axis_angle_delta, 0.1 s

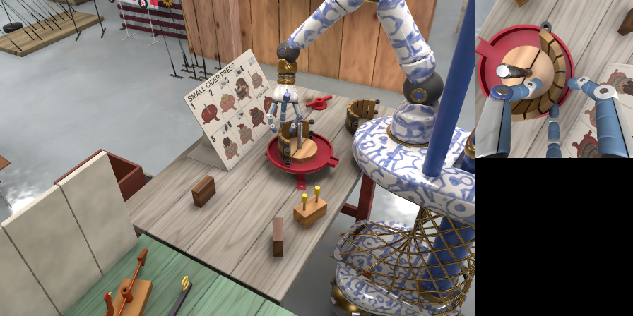R 406 243 134, -18 36 -92, 98 17 -13, 48, tips 0 -31 146, 28 17 147, -28 16 146. Base. Camera -268 1154 914, 55 -55 -62, -75 -66 -8

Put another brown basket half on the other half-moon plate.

position: 0.2 -0.2 2.0; gripper: 5.1; thumb: 0.0 -0.4 0.0; index: 0.1 0.0 0.0; middle: -0.1 0.1 0.0
base: 0.0 0.0 0.0
